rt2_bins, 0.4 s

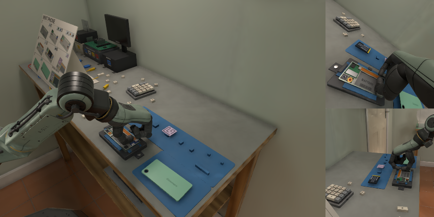R 383 -307 17, 5 -1 -100, 95 -32 5, 0, tips 22 43 129, 25 67 131, 8 52 83, -13 50 73. Camera 40 -660 461, 67 48 -56, 58 -82 -2

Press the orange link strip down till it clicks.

0 128 128 128 128 128 128 247 128 127 128 127 130 128 128 128 130 128 127 130
